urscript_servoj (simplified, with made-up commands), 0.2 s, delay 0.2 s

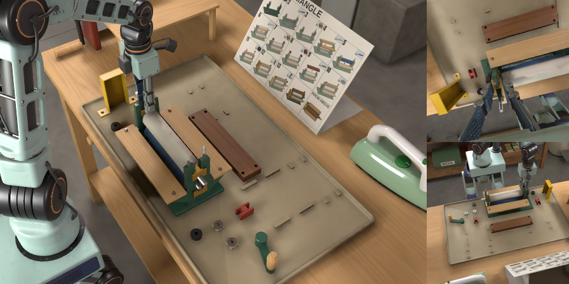R joints -48 14 -20 113 6 55 25, 391 211 170, 0 0 -100, -1 -100 0, 25. Torso joints 368. Base. Camera -9 -695 1112, 37 55 -75, 83 -56 0
servoj([-0.8408, 0.2408, -0.3532, 1.9658, 0.0995, 0.9524, 0.4446])
rq_move(208)
set_torso([0.368])
set_base([0.000, 0.000, 0.0000])

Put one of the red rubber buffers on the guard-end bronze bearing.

servoj([-0.8414, 0.2372, -0.3533, 1.9638, 0.0980, 0.9574, 0.4462])
rq_move(180)
set_base([0.000, 0.000, 0.0001])
